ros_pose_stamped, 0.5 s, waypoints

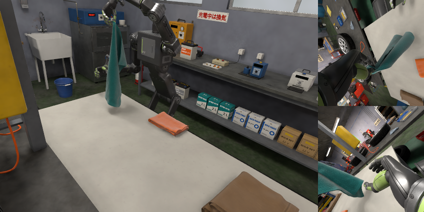R 422 -172 993, 27 96 -3, 96 -27 3, 46, tips 15 16 124, 21 77 125, 4 78 126, -12 79 122, -27 81 110. L 466 67 1396, 15 75 -64, -59 59 56, 0, tips 15 -47 122, 21 -54 125, 4 -55 124, -12 -50 122, -27 -52 109. Base. Camera 1216 1193 1549, -65 -59 -47, -70 71 8
right_pose: {position: {x: 0.4224, y: -0.1722, z: 0.9929}, orientation: {x: -0.566, y: -0.444, z: -0.561, w: 0.410}}
right_gripper: {position: 0.0464}
right_thumb: {thumb_x: 0.0148, thumb_y: 0.0162, thumb_z: 0.1242}
right_index: {index_x: 0.0211, index_y: 0.0774, index_z: 0.1253}
right_middle: {middle_x: 0.0037, middle_y: 0.0779, middle_z: 0.1255}
right_ring: {ring_x: -0.0122, ring_y: 0.0788, ring_z: 0.1217}
right_little: {little_x: -0.0271, little_y: 0.0806, little_z: 0.1095}
left_pose: {position: {x: 0.4659, y: 0.0668, z: 1.3958}, orientation: {x: -0.252, y: 0.869, z: 0.377, w: 0.197}}
left_gripper: {position: 0.0000}
left_thumb: {thumb_x: 0.0151, thumb_y: -0.0467, thumb_z: 0.1216}
left_index: {index_x: 0.0213, index_y: -0.0543, index_z: 0.1252}
left_middle: {middle_x: 0.0042, middle_y: -0.0553, middle_z: 0.1239}
left_ring: {ring_x: -0.0123, ring_y: -0.0503, ring_z: 0.1217}
left_little: {little_x: -0.0275, little_y: -0.0522, little_z: 0.1094}
base: {forward: 0.0000, left: 0.0000, turn_left: 0.000}

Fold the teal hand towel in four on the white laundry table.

right_pose: {position: {x: 0.4226, y: -0.1724, z: 0.9930}, orientation: {x: -0.566, y: -0.444, z: -0.561, w: 0.410}}
right_gripper: {position: 0.0462}
right_thumb: {thumb_x: 0.0148, thumb_y: 0.0160, thumb_z: 0.1242}
right_index: {index_x: 0.0211, index_y: 0.0781, index_z: 0.1253}
right_middle: {middle_x: 0.0028, middle_y: 0.0780, middle_z: 0.1257}
right_ring: {ring_x: -0.0122, ring_y: 0.0790, ring_z: 0.1216}
right_little: {little_x: -0.0270, little_y: 0.0806, little_z: 0.1095}
left_pose: {position: {x: 0.4665, y: 0.0670, z: 1.3967}, orientation: {x: -0.252, y: 0.869, z: 0.377, w: 0.197}}
left_thumb: {thumb_x: 0.0210, thumb_y: -0.0806, thumb_z: 0.0992}
left_index: {index_x: 0.0193, index_y: -0.0326, index_z: 0.1134}
left_middle: {middle_x: 0.0043, middle_y: -0.0466, middle_z: 0.1196}
left_ring: {ring_x: -0.0123, ring_y: -0.0516, ring_z: 0.1217}
left_little: {little_x: -0.0275, little_y: -0.0531, little_z: 0.1094}
base: {forward: 0.0008, left: 0.0008, turn_left: 0.000}
